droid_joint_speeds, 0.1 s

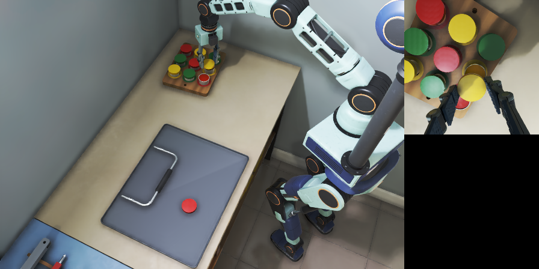R joints -17 57 -7 64 7 60 23, 651 145 878, 0 0 -100, -23 -97 0, 52. Torso joints 359. Base. Camera -281 912 2072, 45 -35 -82, -62 -79 0

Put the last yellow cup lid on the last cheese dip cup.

[0.08, 0.08, 0.00, -0.14, 0.00, 0.07, -0.06, 0.64, 0.000, 0.000, 0.000, 0.00]
